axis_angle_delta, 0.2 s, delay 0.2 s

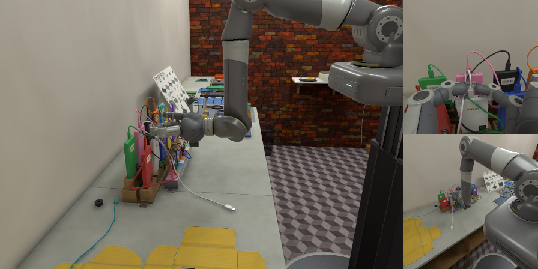R 740 -53 992, 99 -15 -7, -16 -98 -14, 14, tips 0 -19 158, 30 125 157, 0 18 160, -30 125 156. Base. Camera 583 951 1338, 0 -94 -34, -100 1 -1

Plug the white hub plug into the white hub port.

position: -1.6 0.3 0.7; gripper: 1.3; thumb: 0.0 0.0 0.0; index: 0.0 0.0 0.0; middle: 0.0 0.0 0.0; ring: 0.0 -0.1 0.0
